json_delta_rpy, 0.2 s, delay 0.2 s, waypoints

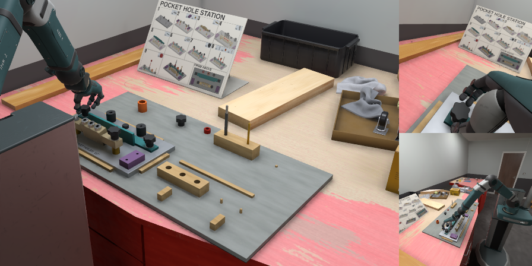R 404 -552 70, 39 1 -92, 3 -100 0, 40, tips 12 20 124, 25 75 125, 6 75 125. Base. Camera -736 309 779, 53 -68 -50, -78 -62 1

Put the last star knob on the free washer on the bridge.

{"arm": {"position": {"x": -0.4, "y": -0.4, "z": 0.6}, "rotation": {"roll": 0.1, "pitch": 0.0, "yaw": 0.0}, "grip": 0.43, "thumb": {"thumb_x": 2.3, "thumb_y": -2.1, "thumb_z": 0.4}, "index": {"index_x": -0.6, "index_y": -0.3, "index_z": 0.4}, "middle": {"middle_x": 0.0, "middle_y": -1.4, "middle_z": -0.1}}, "base": {"forward": 0.0, "left": 0.0, "turn_left": -0.1}}
